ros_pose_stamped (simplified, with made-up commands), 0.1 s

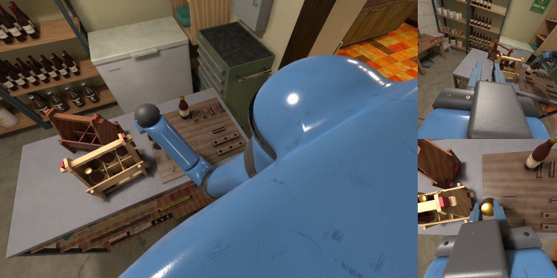R 570 -196 277, 51 -12 -85, -23 -97 0, 28. L 270 403 445, 96 -24 -13, -24 -97 5, 26. Base. Camera 79 -50 878, 37 -39 -84, -72 -69 0
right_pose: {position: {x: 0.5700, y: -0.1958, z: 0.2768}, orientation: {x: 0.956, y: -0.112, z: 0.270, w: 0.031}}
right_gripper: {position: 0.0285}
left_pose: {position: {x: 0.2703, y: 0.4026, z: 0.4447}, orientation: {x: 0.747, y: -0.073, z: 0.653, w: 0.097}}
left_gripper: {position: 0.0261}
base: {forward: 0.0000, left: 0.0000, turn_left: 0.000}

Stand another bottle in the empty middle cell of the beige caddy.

right_pose: {position: {x: 0.5450, y: -0.1515, z: 0.2893}, orientation: {x: 0.956, y: -0.112, z: 0.271, w: 0.029}}
right_gripper: {position: 0.0000}
left_pose: {position: {x: 0.2700, y: 0.4027, z: 0.4448}, orientation: {x: 0.747, y: -0.074, z: 0.653, w: 0.097}}
base: {forward: 0.0001, left: 0.0001, turn_left: 0.000}
